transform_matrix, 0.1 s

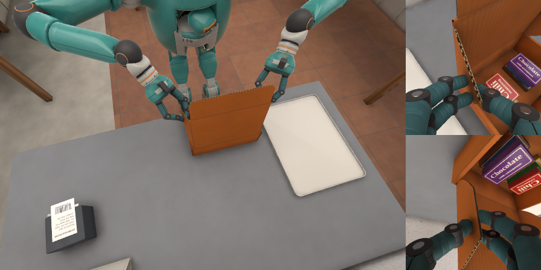R 557 -139 207, 53 45 -72, -66 75 -1, 0, tips 0 -9 145, 12 10 147, -12 4 146. L 554 146 206, 54 -44 -72, -64 -77 -1, 1, tips 0 8 145, 12 -13 147, -12 -7 145. Base. Camera 873 -139 753, -39 8 -92, 23 97 -1
right matrix: -0.536 -0.658 0.528 0.557 -0.477 0.753 0.454 -0.139 -0.697 -0.009 -0.717 0.207; gripper: 0.000; thumb: 0.000 -0.009 0.145; index: 0.012 0.010 0.147; middle: -0.012 0.004 0.146
left matrix: 0.547 -0.642 0.537 0.554 -0.463 -0.767 -0.444 0.146 0.697 -0.006 -0.717 0.206; gripper: 0.001; thumb: 0.000 0.008 0.145; index: 0.012 -0.013 0.147; middle: -0.012 -0.007 0.145
base: 0.000 0.000 0.000

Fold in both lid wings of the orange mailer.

right matrix: -0.578 -0.562 0.592 0.547 -0.398 0.827 0.397 -0.118 -0.712 -0.006 -0.702 0.197; thumb: 0.000 -0.002 0.142; index: 0.012 0.000 0.143; middle: -0.012 0.003 0.145
left matrix: 0.587 -0.547 0.597 0.543 -0.388 -0.837 -0.386 0.123 0.711 -0.005 -0.703 0.194; gripper: 0.000; thumb: 0.000 0.000 0.142; index: 0.012 -0.003 0.144
